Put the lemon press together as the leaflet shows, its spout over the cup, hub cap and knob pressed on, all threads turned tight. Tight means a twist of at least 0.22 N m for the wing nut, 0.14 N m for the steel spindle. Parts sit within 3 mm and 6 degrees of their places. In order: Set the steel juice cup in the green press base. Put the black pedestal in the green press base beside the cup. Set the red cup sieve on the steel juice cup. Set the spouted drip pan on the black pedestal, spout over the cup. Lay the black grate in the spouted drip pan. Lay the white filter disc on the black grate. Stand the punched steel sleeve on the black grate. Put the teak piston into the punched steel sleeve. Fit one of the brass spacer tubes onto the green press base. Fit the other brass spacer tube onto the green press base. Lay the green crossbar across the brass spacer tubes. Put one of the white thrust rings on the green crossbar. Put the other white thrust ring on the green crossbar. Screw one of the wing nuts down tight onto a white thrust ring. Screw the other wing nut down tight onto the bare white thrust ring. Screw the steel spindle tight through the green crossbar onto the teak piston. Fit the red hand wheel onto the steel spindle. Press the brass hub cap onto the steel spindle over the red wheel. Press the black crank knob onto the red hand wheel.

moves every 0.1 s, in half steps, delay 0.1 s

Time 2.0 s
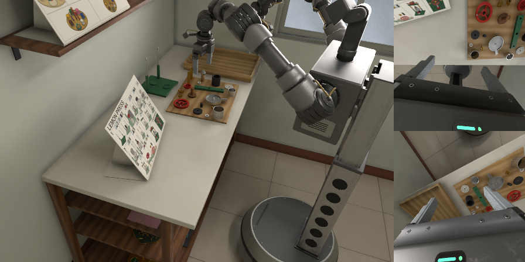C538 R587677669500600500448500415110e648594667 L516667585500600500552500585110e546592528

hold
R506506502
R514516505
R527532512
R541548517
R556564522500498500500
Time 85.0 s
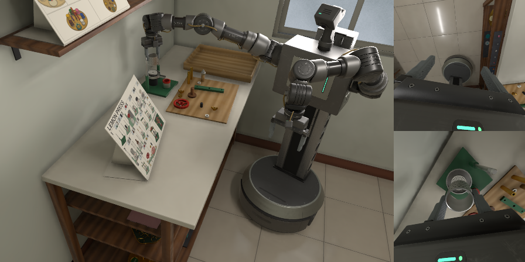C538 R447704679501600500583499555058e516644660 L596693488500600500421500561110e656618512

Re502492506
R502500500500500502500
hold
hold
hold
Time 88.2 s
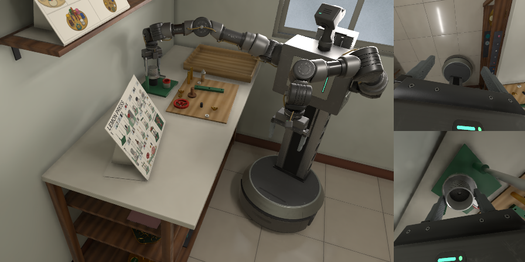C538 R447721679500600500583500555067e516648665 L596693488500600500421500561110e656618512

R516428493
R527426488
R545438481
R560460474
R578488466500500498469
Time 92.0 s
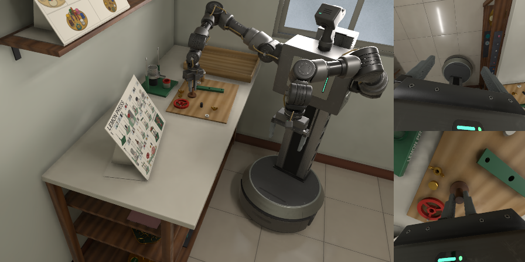C538 R506737651500600500583500556019e531642700 L596693488500600500421500561110e656618512

hold
R502498500
R500486502
R498472502
R488458505
R477450512
R457442519
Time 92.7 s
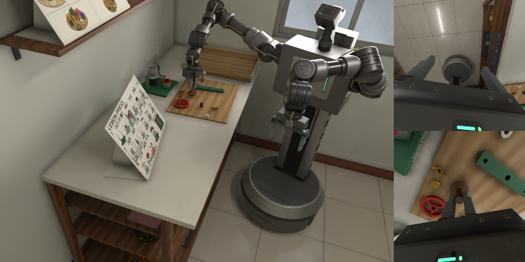C538 R505731652500600500583500556019e534636701 L596693488500600500421500561110e656618512

R444438526
R428442533
R419450538
R415456540
R413456540
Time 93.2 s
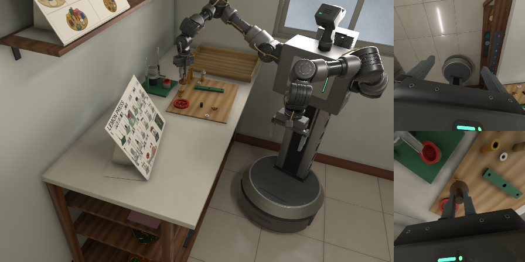C538 R491718659500600500583500556019e535630697 L596693488500600500421500561110e656618512

R413456540
R411456541500498502500
R411456541
R411456541
R415458538
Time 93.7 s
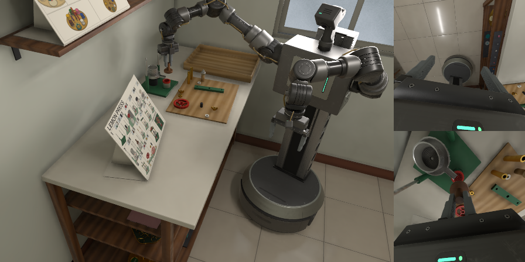C538 R468707669500600499582500557019e530625682 L596693488500600500421500561110e656618512

R420462536
R432466531
R446472526
R463480519
R477488512500500500500
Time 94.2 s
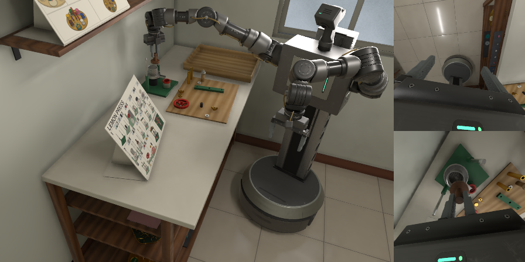C538 R450698677500600500582500557019e519635661 L596693488500600500421500561110e656618512

R490494507
hold
hold
hold
hold
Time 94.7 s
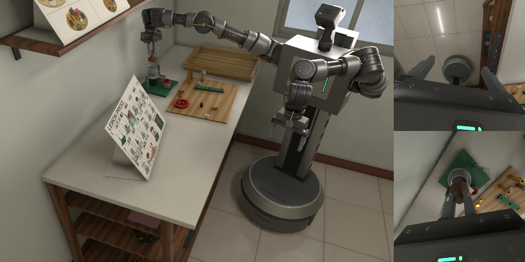C538 R447697679500600500582500557019e517640660 L596693488500600500421500561110e656618512

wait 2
R500498500
R500502500
R500520500
R500540500
R500550502
R500548502
R500534500
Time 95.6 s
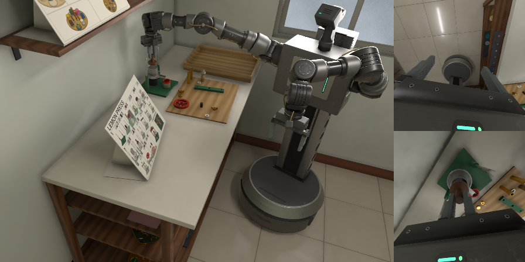C538 R447704679500600500582500557019e517642661 L596693488500600500421500561110e656618512

R502520500
R502514500
R500518500
R500528500
R500534500
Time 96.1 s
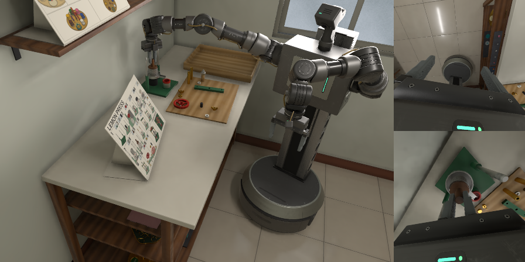C538 R447711679500600500582500557019e516644663 L596693488500600500421500561110e656618512

R500530498
R500518500
hold
R502500500
hold
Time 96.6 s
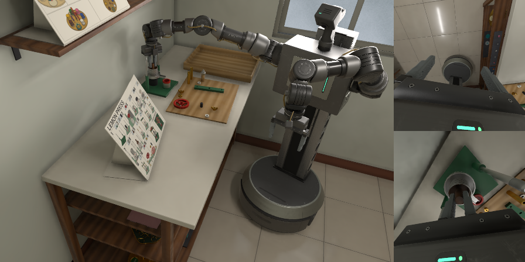C538 R447716679500600500582500557019e516645664 L596693488500600500421500561110e656618512

hold
R500500500500500500510
hold
hold
hold
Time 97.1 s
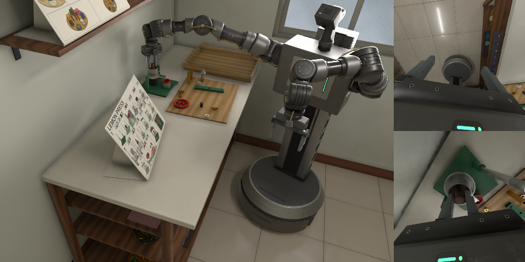C538 R447716679500600500582500557029e516645664 L596693488500600500421500561110e656618512

R500496500
R502486500
R502470500
R504450500
R508434497
R520426495
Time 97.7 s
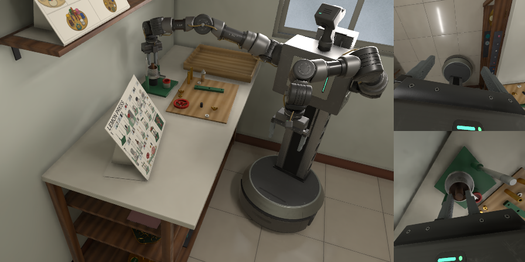C538 R447709679500600500582500557029e517641662 L596693488500600500421500561110e656618512

R535426489
R555442486
R571464485500500500505
R587488488
R598508493
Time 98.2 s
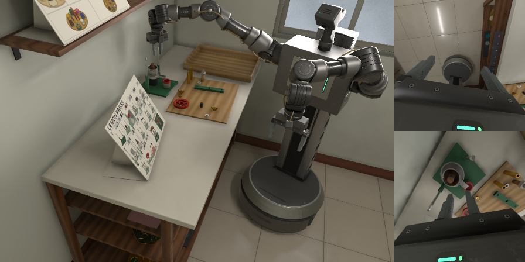C538 R457695676499600500582501557029e525626668 L596693488500600500421500561110e656618512

R602522501502498498500e568466611
R603530509e570478603
R600534521e565494598
R594536531e559510594
R585546538e552520584
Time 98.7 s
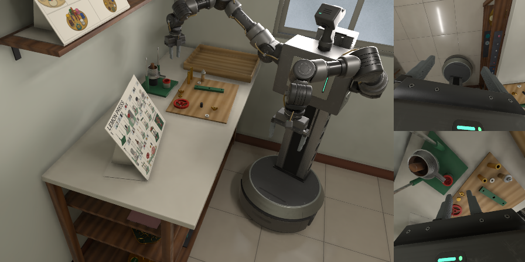C538 R484701678499600500582500557034e545619700 L596693488500600500421500561110e656618512

R575556539e545524571
R558562532
R542560523
R525554516
R513546509
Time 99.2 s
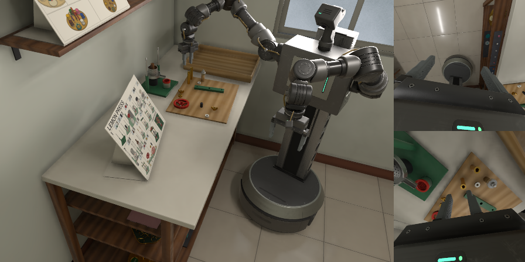C538 R499714686500600500582500557034e552624712 L596693488500600500421500561110e656618512

R506532504
R502518500
R502506500
hold
hold
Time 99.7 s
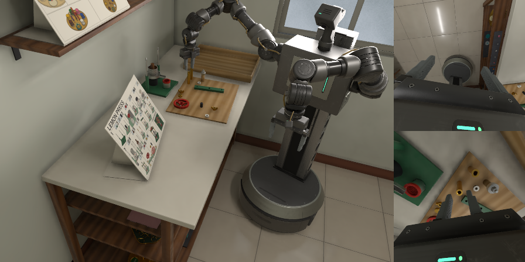C538 R500721687500600500582500557034e551628714 L596693488500600500421500561110e656618512

hold
hold
R500500500
hold
hold
R500500502
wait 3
R500518498
R500538496
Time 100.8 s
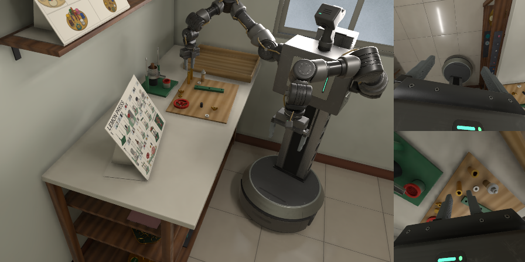C538 R500722687500600500582500558034e551628714 L596693488500600500421500561110e656618512

R500552498498500500500
R498552500
R500548500
R502540498
R502528500
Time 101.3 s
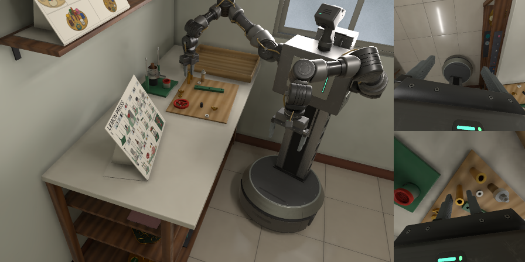C538 R500733687500600500582500557034e548634715 L596693488500600500421500561110e656618512

R500516500
R500508500
hold
hold
hold
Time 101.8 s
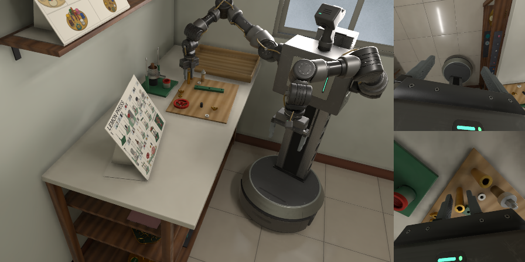C538 R500737687500600500582500557034e546636715 L596693488500600500421500561110e656618512

R502498500500500500466
hold
hold
R500500500
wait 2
R500492500
R500478500
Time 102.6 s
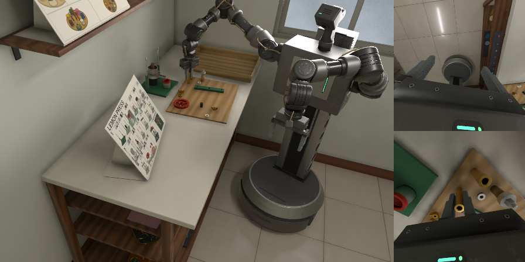C538 R500737687500600500582500557018e546636715 L596693488500600500421500561110e656618512

R498456500
R498436498
R488420495
R475410490
R457412481
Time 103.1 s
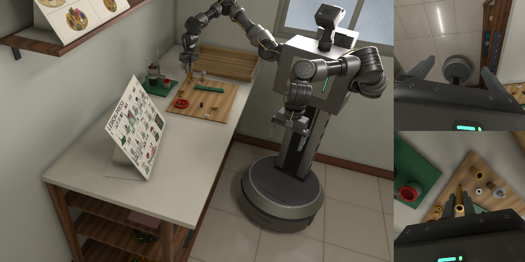C538 R499723686500600500582500558018e549628713 L596693488500600500421500561110e656618512

R440422474
R423438467500502500500
R411448462
R403454461
R401452459
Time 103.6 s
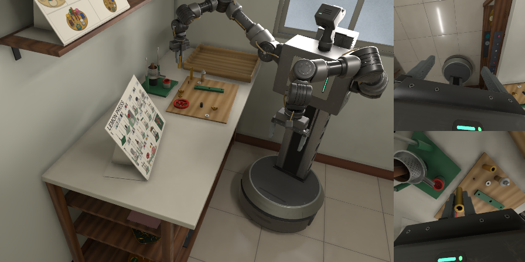C538 R483707680500600500582500557018e541623700 L596693488500600500421500561110e656618512

R403450459
R407444461
R411440462
R415440466500502502500
R424442469
